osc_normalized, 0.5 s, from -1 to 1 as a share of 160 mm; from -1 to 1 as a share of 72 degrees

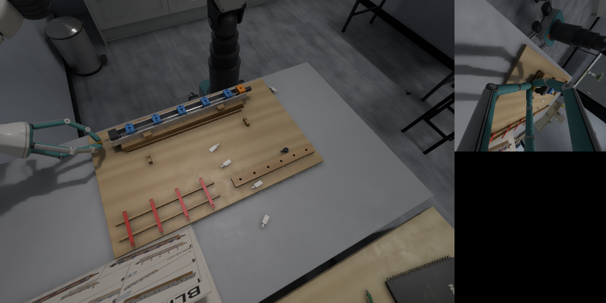R 403 -596 50, -2 75 -66, -1 66 75, 6, tips 0 -4 196, 12 4 198, -11 4 198. Base. Camera 850 -419 607, -43 23 -87, 43 90 3

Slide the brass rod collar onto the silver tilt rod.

[-0.002, 0.064, 0.007, 0.006, 0.002, 0.008, 1.00, 0.000, -0.005, 0.008, 0.000, 0.000, 0.000, 0.000, 0.000, 0.000, 0.000, 0.000, 0.000]
